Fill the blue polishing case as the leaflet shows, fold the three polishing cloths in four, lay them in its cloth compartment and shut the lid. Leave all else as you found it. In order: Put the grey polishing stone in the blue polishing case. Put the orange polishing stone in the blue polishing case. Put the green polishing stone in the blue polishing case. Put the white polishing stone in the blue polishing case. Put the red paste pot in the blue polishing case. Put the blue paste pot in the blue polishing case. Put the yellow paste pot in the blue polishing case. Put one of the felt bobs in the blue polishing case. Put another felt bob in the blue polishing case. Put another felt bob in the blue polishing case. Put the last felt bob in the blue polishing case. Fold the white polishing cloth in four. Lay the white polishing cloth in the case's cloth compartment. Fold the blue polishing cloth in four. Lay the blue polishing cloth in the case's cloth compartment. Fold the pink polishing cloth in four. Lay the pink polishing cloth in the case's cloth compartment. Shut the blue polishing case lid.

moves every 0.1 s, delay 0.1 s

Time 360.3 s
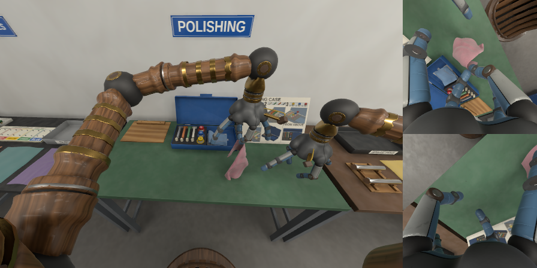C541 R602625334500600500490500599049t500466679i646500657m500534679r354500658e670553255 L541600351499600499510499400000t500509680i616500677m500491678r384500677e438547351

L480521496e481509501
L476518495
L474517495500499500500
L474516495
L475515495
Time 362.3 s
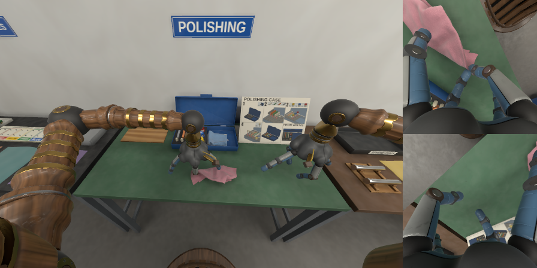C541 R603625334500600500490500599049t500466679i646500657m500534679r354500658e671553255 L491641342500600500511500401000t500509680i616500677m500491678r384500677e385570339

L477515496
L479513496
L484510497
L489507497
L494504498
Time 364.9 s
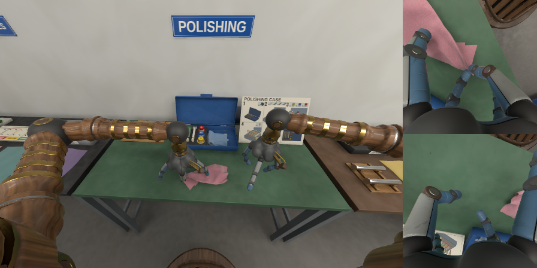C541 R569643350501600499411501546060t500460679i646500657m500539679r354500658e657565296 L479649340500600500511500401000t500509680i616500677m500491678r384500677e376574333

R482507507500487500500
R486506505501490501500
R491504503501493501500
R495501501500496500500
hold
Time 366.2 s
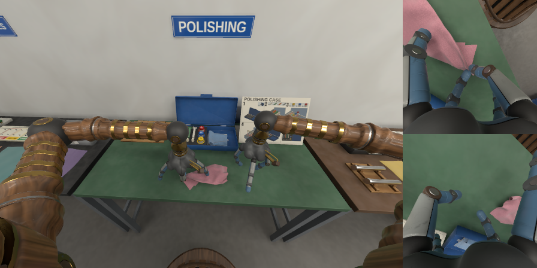C541 R563647353500600499405501530060t500460679i646500657m500539679r354500658e653568302 L479649340500600500511500401000t500509680i616500677m500491678r384500677e376574333

hold
R495499496501504500500t500503500m500497500
R489498493501509500500t500508500m500491500
R484498491500513500500t500512500m500488500
R481497490500516500500t500512500m500487500e491499512
R479497488500517500500t500503499i499500500m500495498
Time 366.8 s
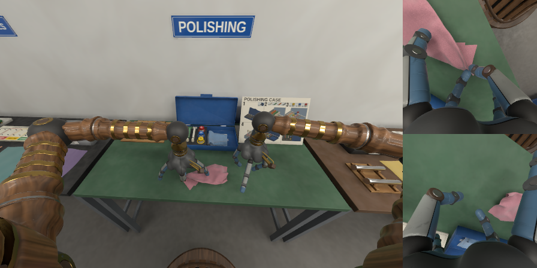C541 R558646351500600500411500545041t500470679i646500657m500530679r354500658e650567305 L479649340500600500511500401000t500509680i616500677m500491678r384500677e376574333

R479497488500518500500t500509496i496500504m500486494r504500503
R479498488500518500500t500502500i501500500m500499500r500500499
R479498488500517501500t500507498i498500502m500491497r502500502
R479497488500517501500t500511494i495500504m500484491r505500504
R479497488500517500500t500498501i502500499m500502501r499500499e486499515
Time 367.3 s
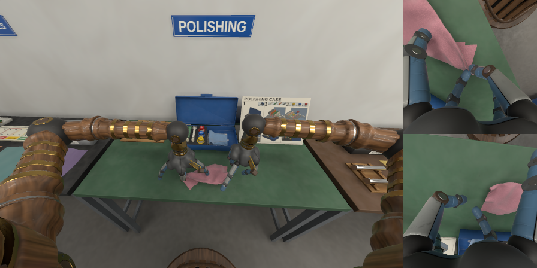C541 R546645345500600500431500572019t500480677i644500659m500519676r356500659e644568313 L479648340500600500511500401000t500509680i616500677m500491678r384500677e376574333

R479498488500517500500t500501500i499500501m500498499r501500501e486499515
R480500489500517500500t500493505i504500496m500511507r495500496e487503514
R479505490500517501500t500501500i501500499m500500501r499500499e485507514
R479510490500517501500t500508496i495500504m500489494r505500504
R483514492500513500500t500498501i502500499m500504502r499500499
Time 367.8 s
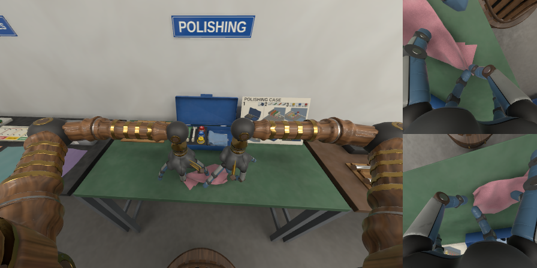C541 R535646339500600500459500591018t500480677i644500659m500518676r356500659e636569321 L479648340500600500511500401000t500509680i616500677m500491678r384500677e376574333

R488516495500509500500
R494514497
R498511498
R500506499
hold
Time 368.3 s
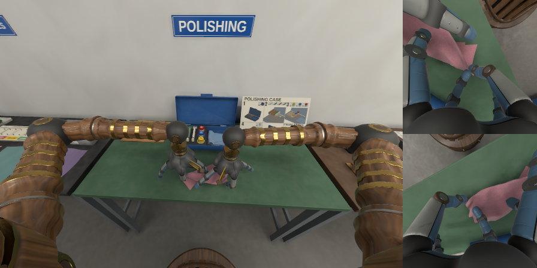C541 R530653337500600500470500595026t500478678i646500658m500522679r355500658e633574323 L479648340500600500511500401000t500509680i616500677m500491678r384500677e376574333

hold
hold
R500504499
R500508499
R500508499
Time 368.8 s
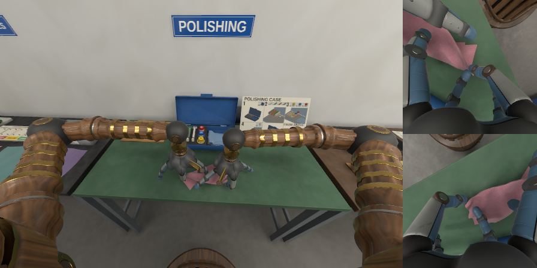C541 R531656337500600500470500595026t500477678i646500658m500523679r355500658e633576323 L479648340500600500511500401000t500509680i616500677m500491678r384500677e376574333

R500505499
R500504499
R500503499
R500502499
hold
hold
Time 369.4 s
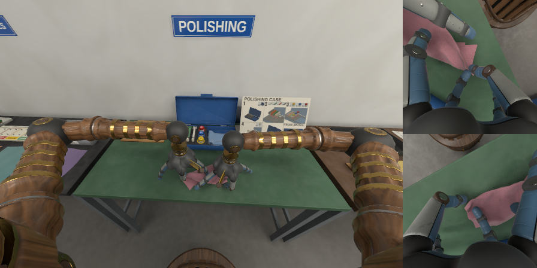C541 R530657337500600501470499595025t500478678i646500658m500522678r355500658e633577323 L479648340500600500511500401000t500509680i616500677m500491678r384500677e376574333

R501501498t500503500m500499501
R501501497t500504500m500497501
Rt500504500m500497501
Rt500504500m500497501
Rt500504500m500497501
Rt500504500m500497501
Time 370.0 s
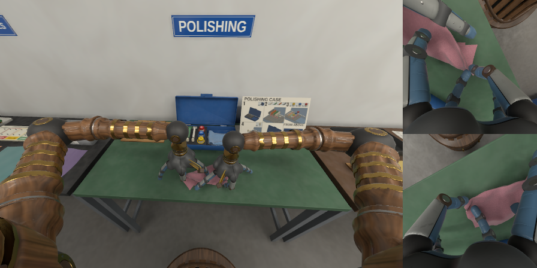C541 R531657337500600501470499595011t500484679i646500658m500515678r355500658e633577323 L480648340500600500511500401000t500509680i616500677m500491678r384500677e376574333

Rt500504500m500497501
Rt500504500m500497501
Rt500505500m500497501
Rt500505500m500497501
Rt500505500m500497501
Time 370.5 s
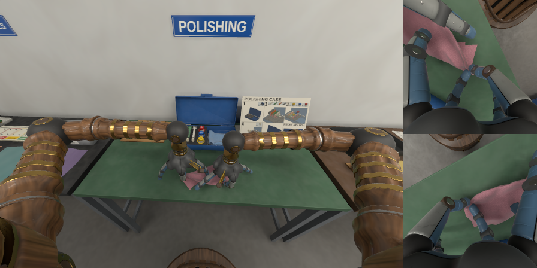C541 R531657337500600501470499595000t500489680i646500658m500509679r355500658e633577323 L480648340500600500511500401000t500509680i616500677m500491678r384500677e376574333

Rt500506499m500501500
Rt500505497m500496498
Rt500513493i497500503m500484491r504500504
R500503499t500519488i493500506m500473483r508500506
Rt500523485i493500506m500469479
Ri492500506r508500506
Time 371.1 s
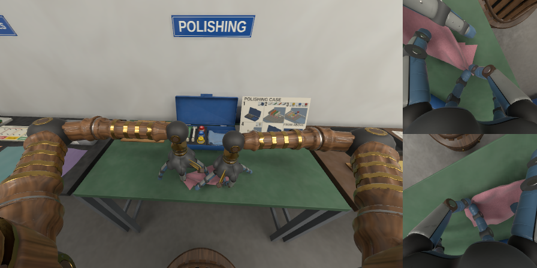C541 R531657337500600501470500595000t500490680i641500662m500509679r360500663e633577323 L480648340500600500511500401000t500509680i616500677m500491678r384500677e376574333

Ri492500506r508500506
Ri492500506r508500505
Ri492500505r508500505
Ri492500505r508500505
Ri494500504r508500505
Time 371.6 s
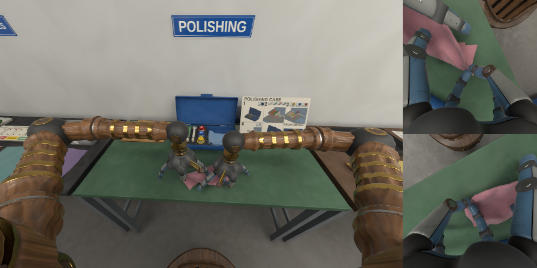C541 R531657337500600501470500595000t500490680i628500671m500509679r373500671e633577323 L480648340500600500511500401000t500509680i616500677m500491678r384500677e376574333

R500499498500501500500i493500504r509500505e501498500 L500497499
R500493498500502501500i496500502e501495499 L499492499
R500485499500503500500r505500502e502491500 L499487498
R500477499500504500500i498500501r504500501 L499482497500501500500
R500473498499504500500i497500501 L499479497
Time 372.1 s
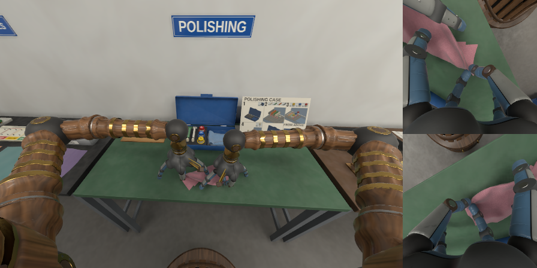C541 R531651337500600500474500597000t500490680i622500675m501508679r384500677e633573323 L479643339500600500510500401000t500509680i616500677m500491678r384500677e376571332

R500473497499503500500 L499479497500499500500
R500473497500503500500i497500501 L500479497
R500473497500503500500i496500501e500484500 L500479496500499500500e501486500
R500474497500503500500e499484500 L500480496500499500500
R500474497i498500501e498483500 L500479497500499500500
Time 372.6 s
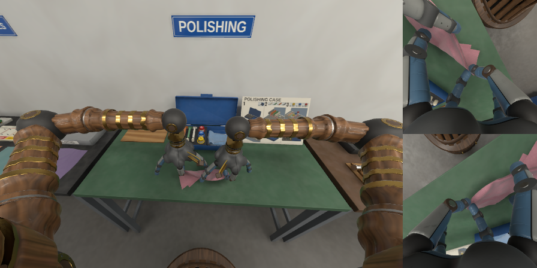C541 R531637336499600500480500598000t500490680i616500677m501508679r385500677e634565322 L479632338500600500512500401000t500509680i616500677m500491678r384500677e375564332

R500473496500502500500 L500479497500499500500
R500473496499503500500 L500479497500499500500
R500475496 L500480496500499500500
R500477497500502500500 L499482496
R500481498 L499485497500499500500
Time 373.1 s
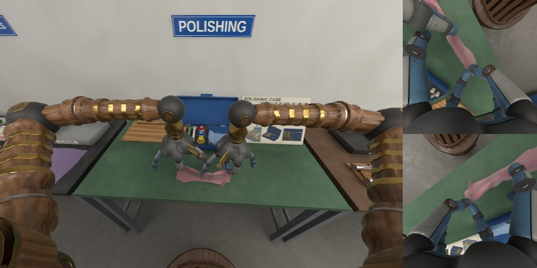C541 R531623334499600500484500599000t500490680i615500677m501508679r385500677e634556321 L479621337500600501514500401000t500509680i616500677m500491678r384500677e375558331

R500486498500501499500 L500489498
R500491498 L500493499
hold
hold
hold
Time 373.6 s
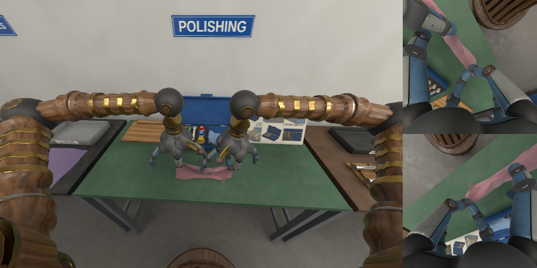C541 R531618334500600500485500599000t500490680i615500677m501508679r385500677e634554321 L479617336500600500514500401000t500509680i616500677m500491678r384500677e375556331

hold
hold
L501500498
hold
hold
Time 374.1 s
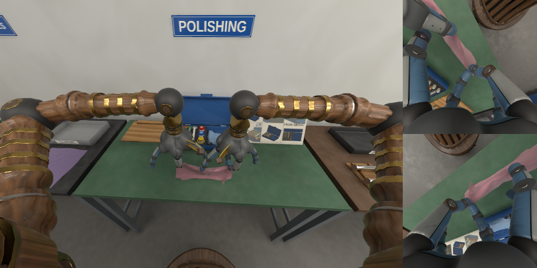C541 R531618334500600500485500599000t500490680i615500677m501508679r385500677e634554321 L479617336500600500514500401000t500509680i616500677m500491678r384500677e375556331

hold
hold
hold
hold
hold
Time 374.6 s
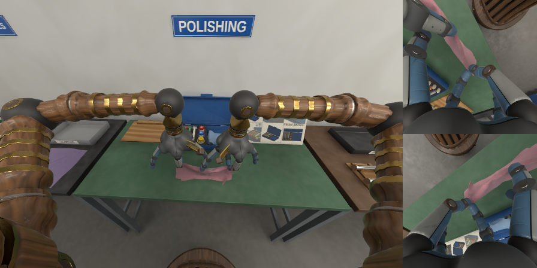C541 R531618334500600500485500599000t500490680i615500677m501508679r385500677e634554321 L479617336500600500514500401000t500509680i616500677m500491678r384500677e375556331

hold
hold
hold
hold
hold
